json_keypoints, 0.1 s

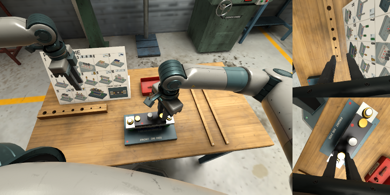R 402 -2 143, 0 0 -100, 75 66 0, 23. L 449 401 208, 0 0 -100, 95 31 0, 34. Base. Head 12 56. Camera 125 16 688, 55 11 -83, 20 -98 0
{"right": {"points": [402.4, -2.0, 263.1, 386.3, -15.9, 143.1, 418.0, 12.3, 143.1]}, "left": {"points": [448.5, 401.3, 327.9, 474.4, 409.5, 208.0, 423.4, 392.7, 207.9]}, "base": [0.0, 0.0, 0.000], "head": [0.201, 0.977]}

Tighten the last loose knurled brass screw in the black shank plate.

{"right": {"points": [402.7, -1.9, 262.4, 394.6, -8.5, 142.4, 410.0, 5.0, 142.4]}, "left": {"points": [448.7, 401.1, 327.9, 474.5, 409.4, 208.0, 423.6, 392.7, 207.9]}, "base": [-0.1, 0.0, 0.000]}
